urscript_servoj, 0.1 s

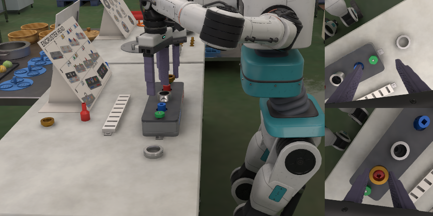R joints 88 13 -80 100 -90 100 147, 393 2 117, 0 0 -100, 87 49 0, 45. L joints 114 57 -99 115 106 -94 -143, 401 250 173, 1 0 -100, 35 94 0, 80. Torso joints 358. Base. Camera 249 1441 633, 11 -91 -41, -99 -10 -4
servoj([1.5332, 0.2287, -1.3934, 1.7463, -1.5778, 1.7430, 2.5712]) # right
rq_move(166) # right
servoj([1.9814, 0.9952, -1.7306, 2.0011, 1.8422, -1.6449, -2.5004]) # left
rq_move(96) # left
set_torso([0.358])
set_base([0.000, 0.000, 0.0000])

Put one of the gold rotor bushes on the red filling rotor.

servoj([1.5166, 0.2528, -1.4062, 1.7458, -1.5966, 1.7282, 2.5441]) # right
rq_move(182) # right
